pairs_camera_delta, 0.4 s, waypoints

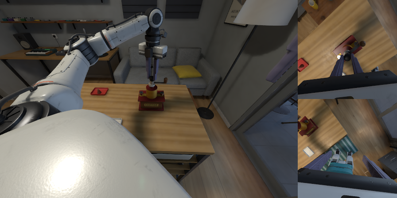R 247 -7 117, 0 74 67, 68 49 -54, 128. L 17 -124 561, 0 74 67, 85 36 -39, 29. Base. Head 47 42. Camera 507, 0 -74 -67

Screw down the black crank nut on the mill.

R: position x=+0 y=+0 z=+0 | L: position x=+0 y=+0 z=+0 rotation rx=+0.0 ry=+41.3 rz=+37.1 grip=-28 | base forward=+0 left=+0 turn_left=+0.0
